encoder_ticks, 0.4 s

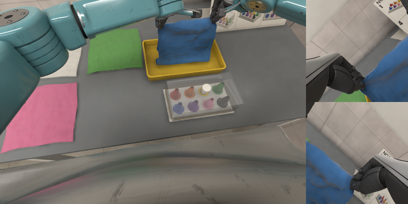R joints 76 61 -77 105 41 -55 57, 583 -307 174, 20 0 -98, 98 -1 20, 0, tips 14 42 125, 21 46 124, 6 51 126. L joints 84 -7 -87 68 30 -78 80, 587 -106 175, 20 -1 -98, -98 1 -20, 0, tips 16 -38 125, 22 -50 125, 5 -44 124. Torso joints 334. Base. Head -9 66. Camera 118 -9 546, 40 -6 -91, -15 -99 0
2908,2742,1174,3243,2511,1418,2697,0,14,42,125,21,46,124,6,51,126,3004,1964,1061,2820,2390,1161,2955,0,16,-38,125,22,-50,125,5,-44,124,334,0,0,2048,1950,2797

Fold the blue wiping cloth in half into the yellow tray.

2942,2724,1202,3217,2521,1413,2670,0,20,75,107,18,27,114,5,39,119,3041,1955,1081,2793,2375,1170,2932,0,19,-73,108,18,-27,114,6,-36,119,334,0,0,2048,1950,2797
